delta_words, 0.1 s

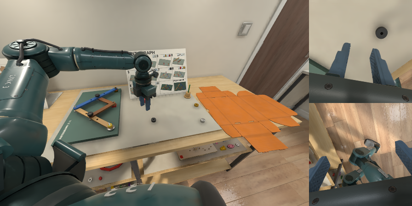R 482 315 -58, 0 100 0, 17 0 -99, 110. L -46 327 387, -1 100 0, 65 0 -76, 34. Base. Camera 427, 0 63 78, 100 0 0

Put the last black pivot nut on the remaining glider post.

R right 0 L right 35 down 20 near 17 ccw 20 tipright 1 B500500500
